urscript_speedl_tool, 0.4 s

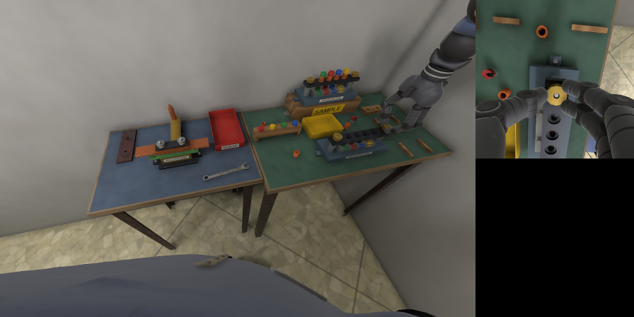R 542 445 482, 0 100 1, 25 1 -97, 17, tips 0 -21 176, 15 19 177, -15 19 178. Base. Camera 555, 0 80 60, 100 1 0

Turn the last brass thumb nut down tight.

speedl(in_tool([0.001, 0.002, 0.000, 0.00, 0.01, 1.82]), a=5)
rq_move(251)
set_thumb([0.000, 0.000, 0.000])
set_index([0.000, 0.000, 0.000])
set_middle([0.000, 0.000, 0.000])
set_base([0.000, 0.000, 0.000])
